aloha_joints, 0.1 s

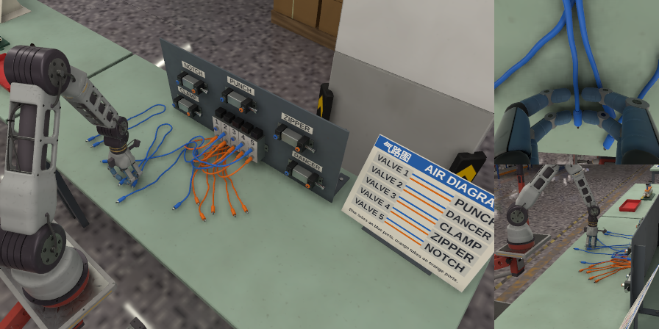R joints -28 36 122 4 27 107, 666 215 -1, -8 -1 -100, 14 -99 0, 14, tips 18 -15 130, 18 15 130, -18 15 130, -18 -15 131. Torso joints 402. Base. Camera 278 -740 1089, 50 45 -74, 65 -76 -2
[-0.497, 0.623, 2.135, 0.067, 0.465, 1.864, 0.11, 0.018, -0.015, 0.130, 0.018, 0.015, 0.130, -0.018, 0.015, 0.130, -0.018, -0.015, 0.131, 0.402, 0.000, 0.000, 0.000]

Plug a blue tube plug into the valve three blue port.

[-0.495, 0.630, 2.133, 0.074, 0.464, 1.854, 0.08, 0.018, -0.012, 0.131, 0.018, 0.012, 0.131, -0.018, 0.011, 0.130, -0.018, -0.011, 0.131, 0.402, 0.000, 0.000, 0.000]
